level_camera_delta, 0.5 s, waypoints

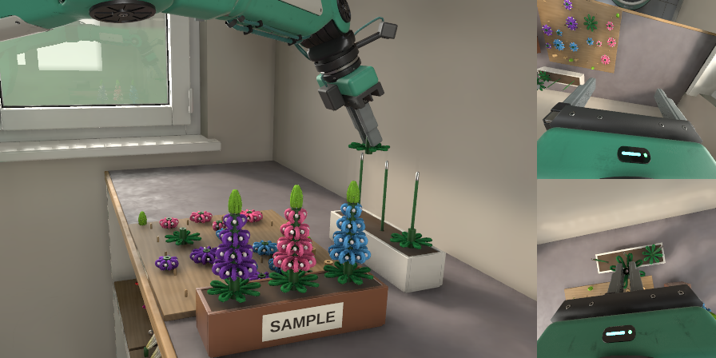R 171 132 819, 46 87 19, 37 0 -93, 11. L -129 -73 1094, 0 100 0, -39 0 92, 110. Base. Camera 358, 1 25 97, 100 -2 0

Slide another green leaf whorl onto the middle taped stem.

R535505519499500500489 L501501501 B500500500
